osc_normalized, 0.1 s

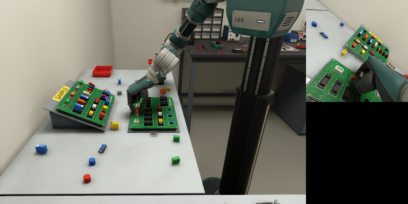R 401 -221 36, 2 0 -100, 76 -65 1, 0, tips 14 38 123, 16 57 125, 7 45 63, -10 43 56, -22 42 51. Base. Camera 877 420 456, -59 -68 -44, -76 65 1

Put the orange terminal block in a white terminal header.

[0.003, 0.000, 0.035, 0.000, 0.000, 0.000, 1.00, 0.000, 0.000, 0.000, 0.000, 0.000, 0.000, 0.000, 0.000, 0.000, 0.000, 0.000, 0.000, 0.000, 0.000, 0.000, 0.000, 0.000, 0.000]
